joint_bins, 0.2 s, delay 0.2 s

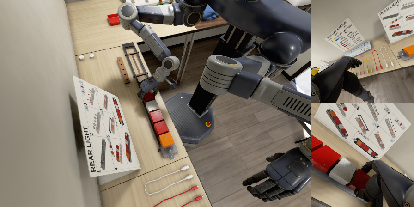R joints 27 86 -114 118 39 -87 118, 414 -97 48, 2 0 -100, 96 -29 1, 51, tips 15 14 124, 24 80 125, 6 80 124, -10 43 56, -22 42 51. L joints -5 110 74 101 -75 -105 -92, 399 438 299, 0 0 -100, -100 0 0, 96, tips 15 12 123, 21 -106 124, 4 -106 125, -13 -107 122, -28 -104 102. Torso joints 540. Base. Camera 693 272 792, -33 -36 -87, -79 61 4

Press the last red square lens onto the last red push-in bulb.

128 134 132 132 134 126 128 96 128 128 128 128 128 128 128 128 128 128 128 128 128 128 128 128 128 128 129 128 127 127 255 128 128 128 128 128 128 128 128 128 128 128 128 128 128 128 129 128 128 128
